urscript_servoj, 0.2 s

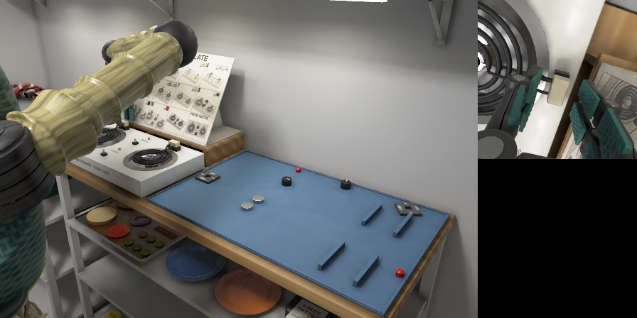R joints 105 -10 74 72 -70 -78 -13, 698 355 965, 0 0 -100, 100 0 0, 46. Torso joints 615. Base. Camera -146 -884 1444, 71 58 -41, 63 -77 0
servoj([1.8355, -0.1718, 1.2937, 1.2532, -1.2153, -1.3548, -0.2241])
rq_move(151)
set_torso([0.615])
set_base([0.000, 0.000, 0.0000])

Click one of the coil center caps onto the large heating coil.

servoj([1.8353, -0.1720, 1.2938, 1.2529, -1.2146, -1.3558, -0.2245])
rq_move(137)
set_base([0.000, 0.000, 0.0001])
